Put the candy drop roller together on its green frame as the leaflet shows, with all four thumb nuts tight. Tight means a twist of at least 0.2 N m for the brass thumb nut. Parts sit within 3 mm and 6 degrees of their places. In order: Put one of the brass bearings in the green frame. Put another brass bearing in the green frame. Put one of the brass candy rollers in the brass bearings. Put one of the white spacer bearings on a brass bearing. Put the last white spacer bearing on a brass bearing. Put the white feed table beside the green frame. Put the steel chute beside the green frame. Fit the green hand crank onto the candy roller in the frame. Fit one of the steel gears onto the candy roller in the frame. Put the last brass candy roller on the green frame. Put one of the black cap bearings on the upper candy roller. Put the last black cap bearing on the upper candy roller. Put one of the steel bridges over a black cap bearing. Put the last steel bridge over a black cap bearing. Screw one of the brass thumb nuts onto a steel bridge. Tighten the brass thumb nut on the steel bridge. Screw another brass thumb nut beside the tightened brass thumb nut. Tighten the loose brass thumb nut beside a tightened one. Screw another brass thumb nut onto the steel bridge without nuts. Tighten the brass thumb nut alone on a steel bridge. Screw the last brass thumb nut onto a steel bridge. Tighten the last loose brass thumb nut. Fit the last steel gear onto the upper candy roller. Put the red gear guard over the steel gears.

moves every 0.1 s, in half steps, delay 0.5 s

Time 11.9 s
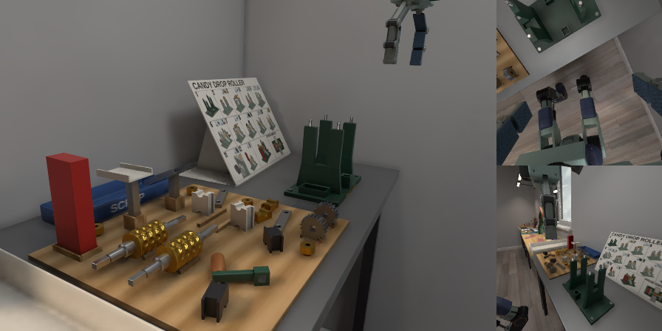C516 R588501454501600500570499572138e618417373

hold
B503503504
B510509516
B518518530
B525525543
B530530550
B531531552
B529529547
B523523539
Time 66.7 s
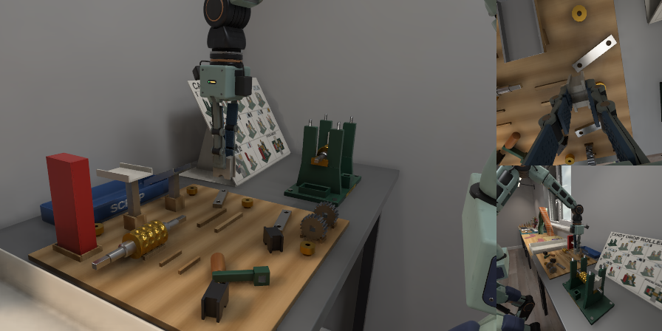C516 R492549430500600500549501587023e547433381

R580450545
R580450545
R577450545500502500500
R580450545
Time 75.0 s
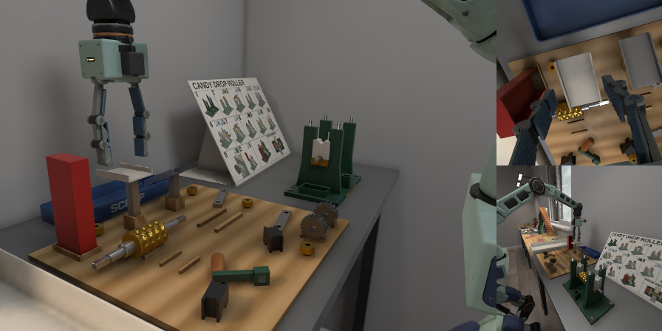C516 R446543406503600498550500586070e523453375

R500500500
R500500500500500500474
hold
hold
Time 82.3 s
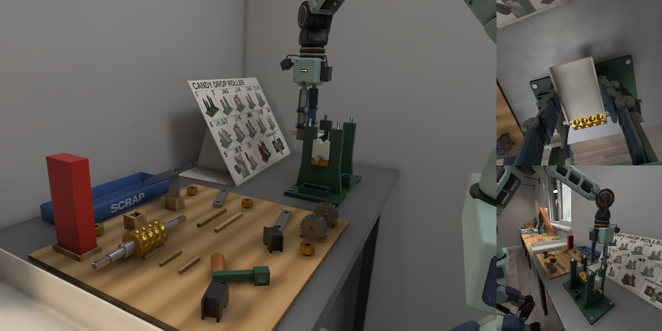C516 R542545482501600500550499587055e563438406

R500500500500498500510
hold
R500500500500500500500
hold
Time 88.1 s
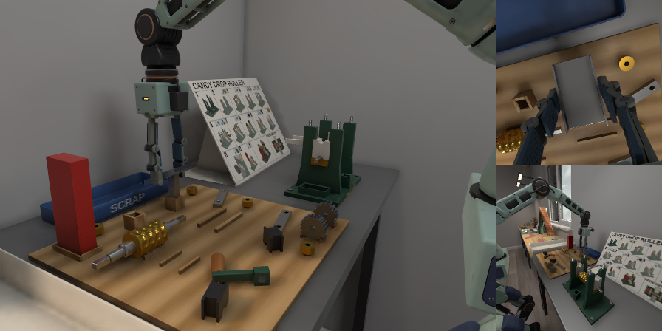C516 R461559429504600498551500586055e526455386

R500464500
R500480500
hold
hold
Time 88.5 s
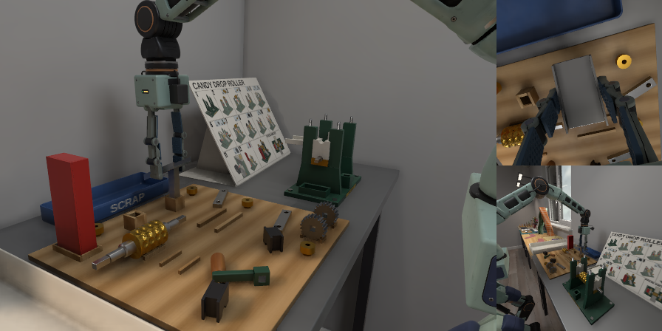C516 R461554429504600498551500586055e527454386

hold
R503492501500508500500
R509484504500520500500
R531476510502538499500
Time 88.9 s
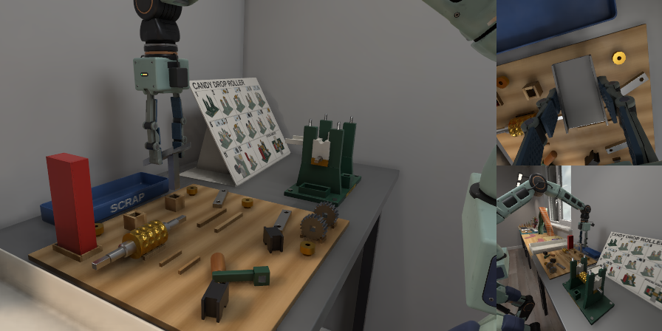C516 R461547429504600498551500586055e528451385

R554470519502554499500
R575464525502564499500
R587464530502570499500
R592464531503574496500
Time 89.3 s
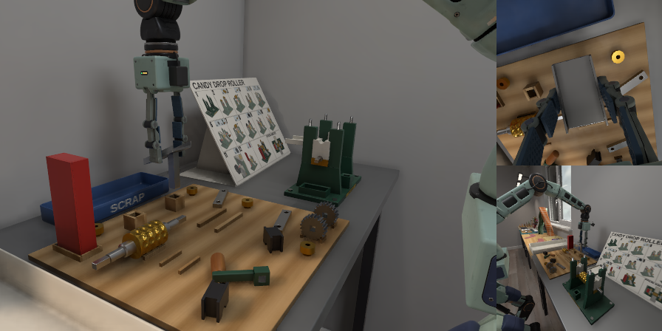C516 R461546429503600498554500584055e529451385

R595464532503574496500
R594466530503574496500
R595466532502574499500
R592464531502572499500
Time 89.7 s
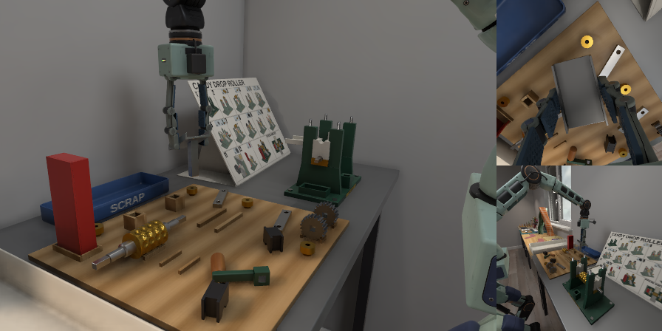C516 R474540434502600498584499554055e535443382

R593464533501572497500
R593466533501574497500
R595466532502574499500
R594464530502574499500
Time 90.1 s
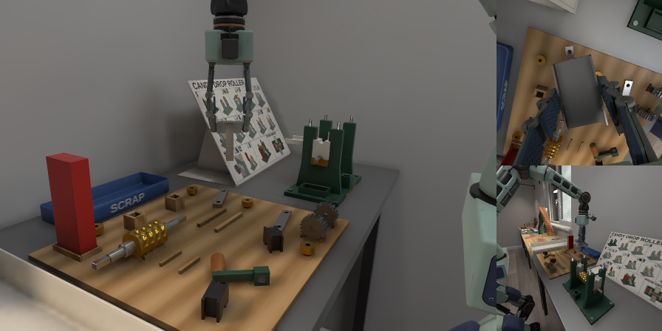C516 R495533440502600499600498500055e545433379

R592464531501574497500e525488491
R591466532501572497500
R592466531502572499500
R595466532502574499500
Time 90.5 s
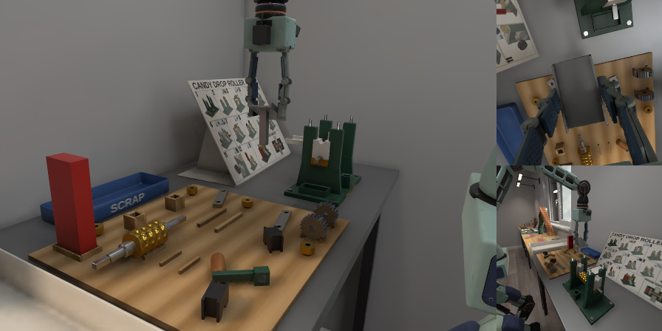C516 R515525448501600499585498447055e555427377

R595464532502574499500
R592466531502572499500
R592470531502572499500
R585486531502568499500
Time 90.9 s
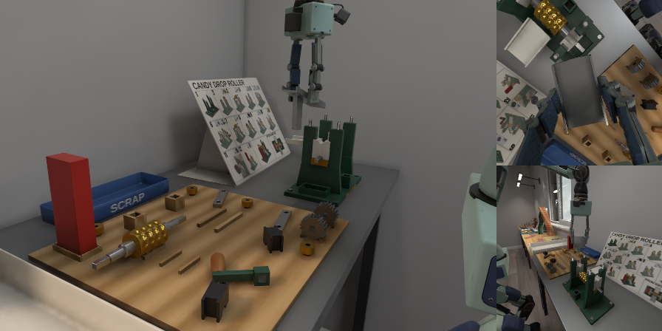C516 R536518454501600499544499410055e562424375

R571506525500558500500
R545530516500538500500
R522548506502518499500
R507556501501506497500
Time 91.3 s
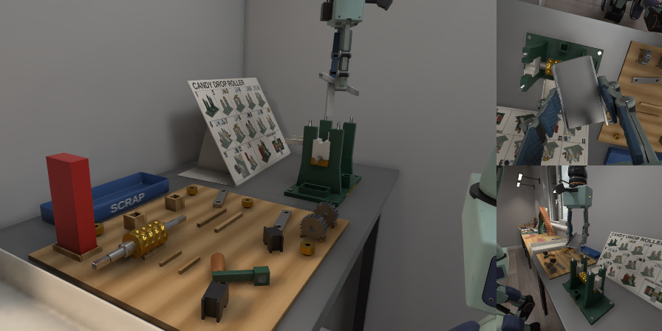C516 R557510461501600500488500401055e567422375

R500554500
R498552501
R500552500
R500550500502502499500
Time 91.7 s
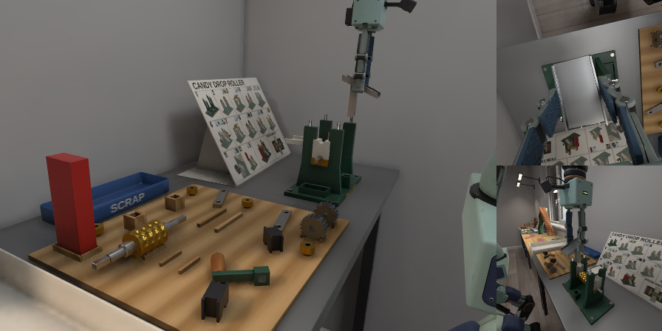C516 R570514465500600500453500411055e566424380

R500552500
R499552498
R502552499
R500550500501502502500
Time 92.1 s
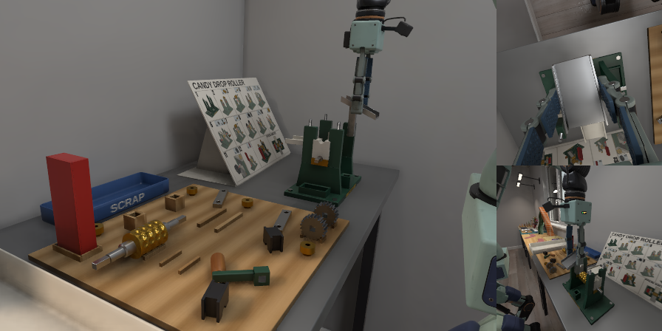C516 R570526465501600500452500412055e563426383

R500548500
R502536499
R500524500
R500510500
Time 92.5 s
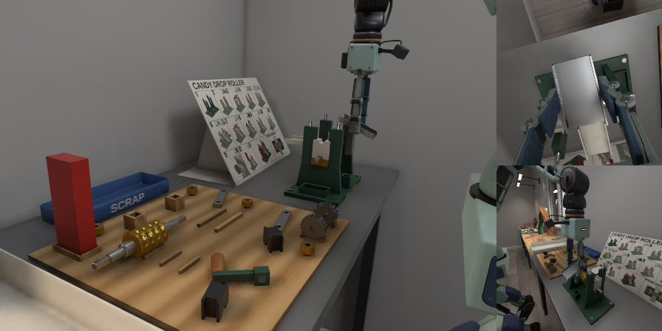C516 R570538465501600500452501413055e559429386

hold
hold
hold
R500504500
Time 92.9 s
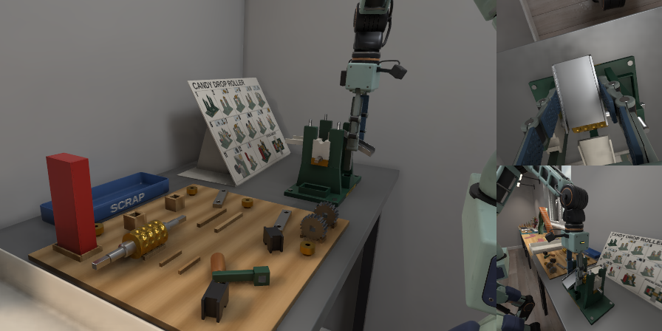C516 R570547465501600500451501413055e557432391

R500508500
R500510500
R500510500500502500500
R500510500
R500508500
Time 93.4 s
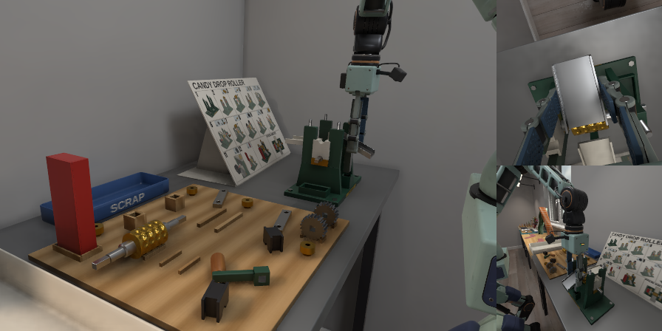C516 R570548465501600501451501413055e557432391

hold
hold
hold
R500506500
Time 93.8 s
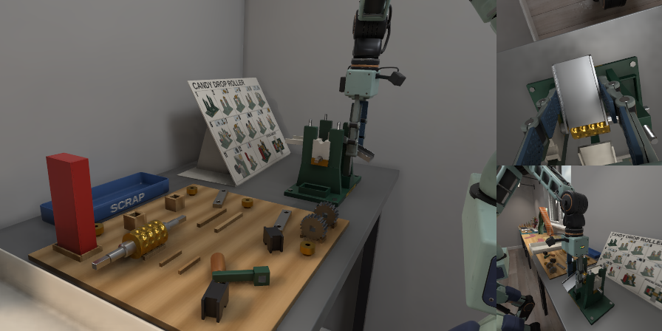C516 R570551465501600500450501413055e556433392

R500514500
R500524500
R500528500
R502522499
R502512499
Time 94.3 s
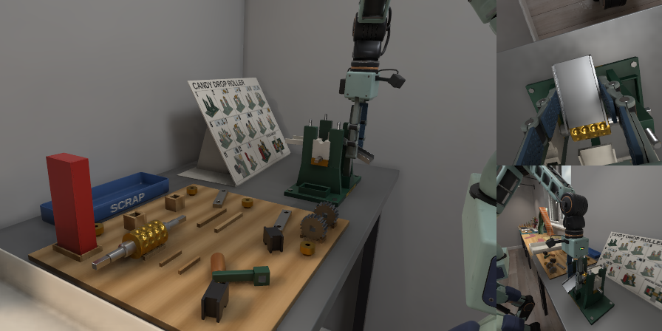C516 R570551465501600500450501413055e556433393

R500506500
R500502500499500498515
R500500500499500498510
hold
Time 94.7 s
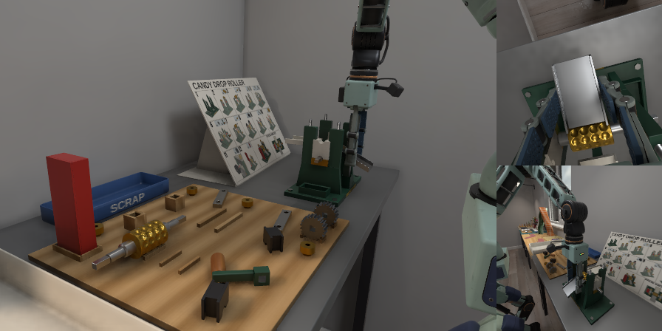C516 R570557465501600500450501413055e554435395

hold
hold
hold
R500486500
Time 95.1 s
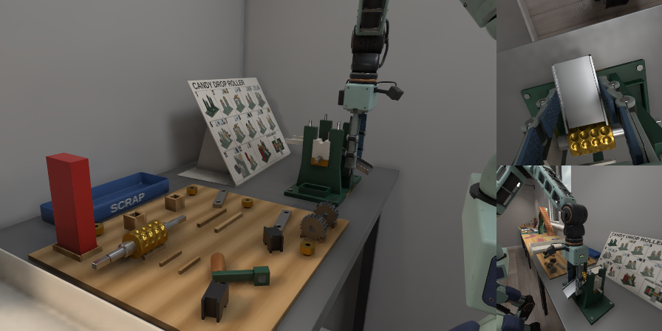C516 R570558465501600500450501413058e554436396

R500470500
R500442500
R499418498500498500500
R498402496500494500500
R493396492498486501500
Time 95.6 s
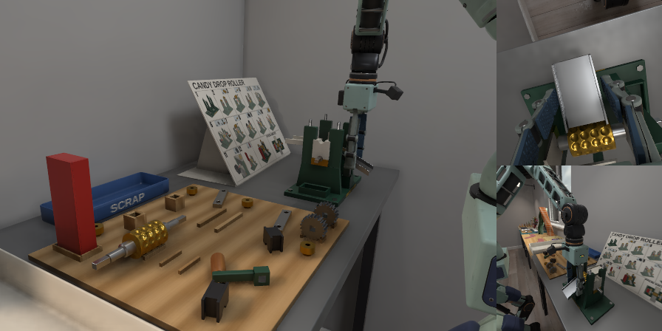C516 R570558465501600500450501413065e554436396

R483398482497468499500
R474410469496450500500
R467440456496436500500
R463472454496428500500
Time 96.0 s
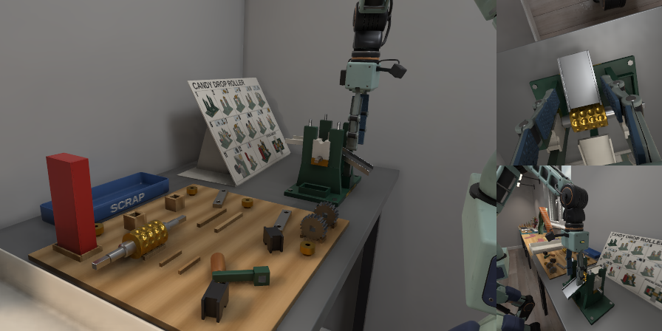C516 R570543465501600501451501413065e557431390

R460498451496422500500
R461512453494424501500
R461518453494424501500
R461522453495424503471
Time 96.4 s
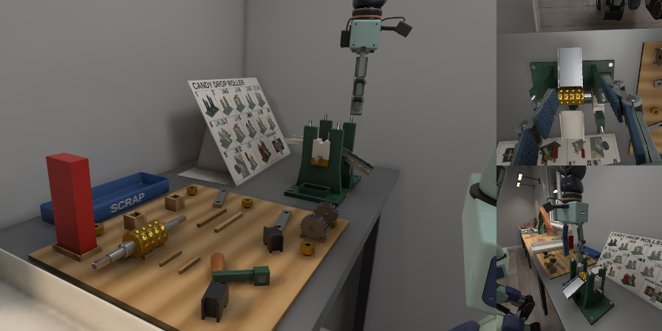C516 R566523460501600500477500403065e566424379

R461522453496424505500
R461522453496424505500
R461522453496424505500
R461520453496424505500
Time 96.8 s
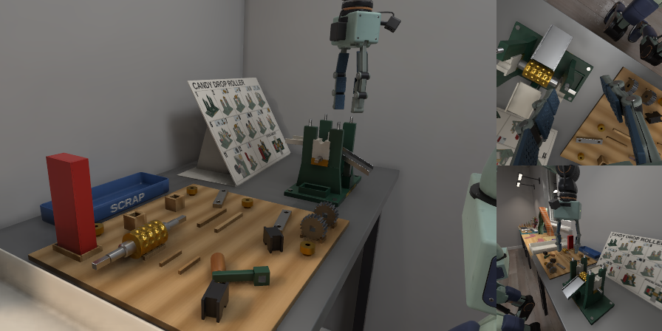C516 R557523450502600497534497406065e573420373

R462520452496426505500
R462522452496426505500
R461522453496424505500
R461520453495424507500
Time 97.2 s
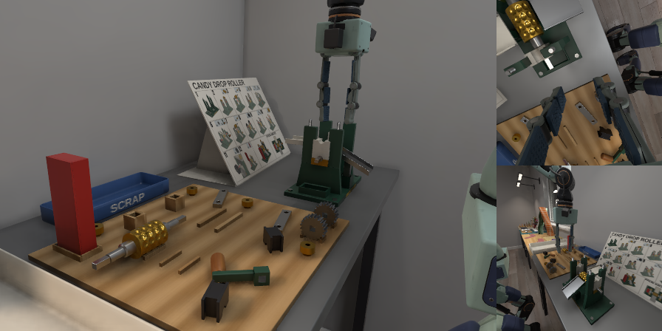C516 R549528440501600495581496441039e575419370

R461520453495424507500
R463522454495424507500
R461522453495424507500
R461522453496424509500
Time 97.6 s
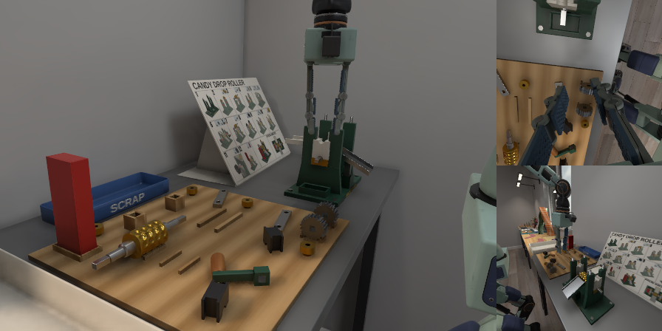C516 R540532430502600493600497494036e576419368

R461520453496424509500
R462520452494426510500
R461522453494426510500
R462522455494424510500
